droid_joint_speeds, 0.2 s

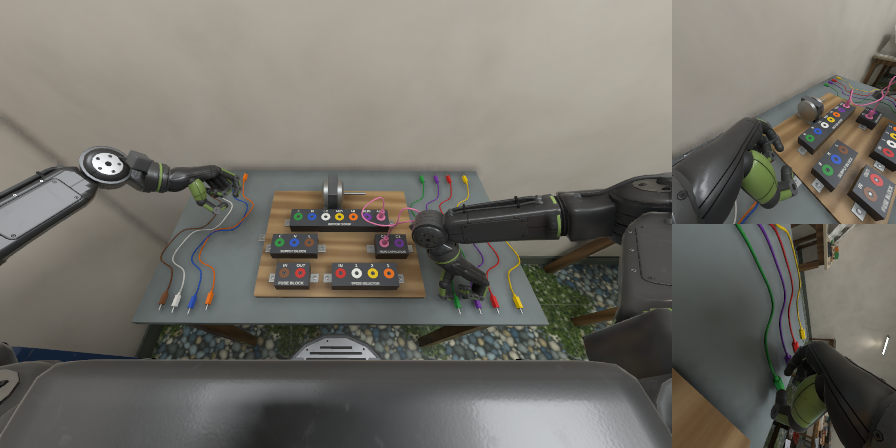R joints 82 45 -122 113 85 -105 145, 248 -298 13, -63 -1 -78, 9 -99 -6, 11, tips 17 28 106, 18 66 107, 6 43 74, -10 40 66, -21 39 59. L joints 49 73 -56 102 115 -50 -2, 441 249 151, -25 -54 -81, -91 42 0, 12, tips 17 -28 106, 18 -66 108, 6 -44 74, -10 -40 66, -21 -39 59. Torso joints 426. Base. Head 0 56. Camera 93 1 582, 56 0 -83, 0 -100 0

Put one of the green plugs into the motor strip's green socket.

[-0.06, -0.02, -0.02, -0.06, -0.04, 0.04, -0.01, 0.88, 0.000, 0.000, 0.000, 0.000, 0.000, 0.000, 0.000, 0.000, 0.000, 0.000, 0.000, 0.000, 0.000, 0.000, 0.000, 0.00, 0.00, 0.00, 0.00, 0.00, 0.00, 0.00, 0.87, 0.000, 0.000, 0.000, 0.000, 0.000, 0.000, 0.000, 0.000, 0.000, 0.000, 0.000, 0.000, 0.000, 0.000, 0.000, 0.000, 0.000, 0.000, 0.00, 0.00, 0.00]
